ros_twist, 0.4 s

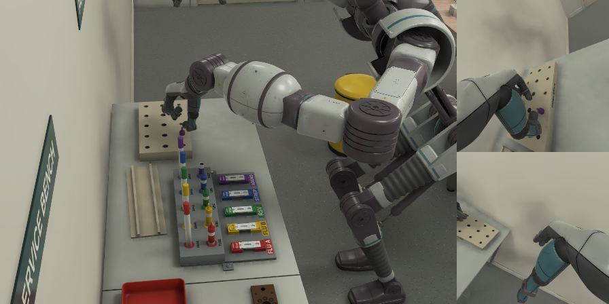R 659 -161 282, 0 0 -100, 100 0 0, 119, tips 21 -14 152, 30 130 154, 6 130 155. L 749 212 64, 15 2 -99, -56 82 -7, 18, tips 24 -31 133, 26 -85 135, 9 -54 93. Camera 792 1739 1014, -10 -82 -57, -99 11 1

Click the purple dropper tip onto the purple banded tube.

right_twist: {linear: {x: 0.000, y: 0.000, z: 0.000}, angular: {x: 0.00, y: 0.00, z: 0.00}}
right_gripper: {position: 0.119}
right_thumb: {thumb_x: 0.000, thumb_y: 0.000, thumb_z: 0.000}
right_index: {index_x: 0.000, index_y: 0.000, index_z: 0.000}
right_middle: {middle_x: 0.000, middle_y: 0.000, middle_z: 0.000}
left_twist: {linear: {x: -0.002, y: 0.000, z: -0.014}, angular: {x: 0.00, y: 0.00, z: 0.00}}
left_gripper: {position: 0.016}
left_thumb: {thumb_x: 0.000, thumb_y: -0.006, thumb_z: 0.001}
left_index: {index_x: 0.000, index_y: 0.006, index_z: 0.000}
left_middle: {middle_x: 0.000, middle_y: 0.000, middle_z: 0.000}
